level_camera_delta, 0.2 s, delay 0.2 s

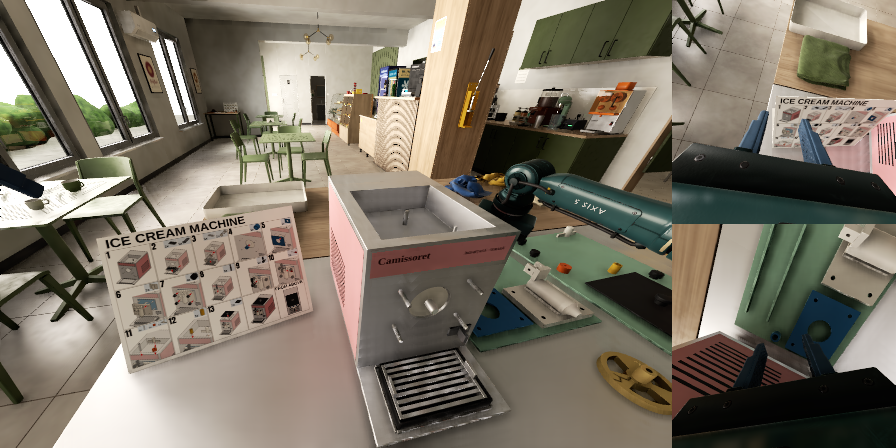R 386 346 475, 2 98 21, 76 12 -64, 50. L -471 119 303, -13 77 63, 98 0 20, 43. Base. Camera 531, 0 50 86, 100 0 0

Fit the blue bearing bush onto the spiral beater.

R450548516480539506500 L500500500
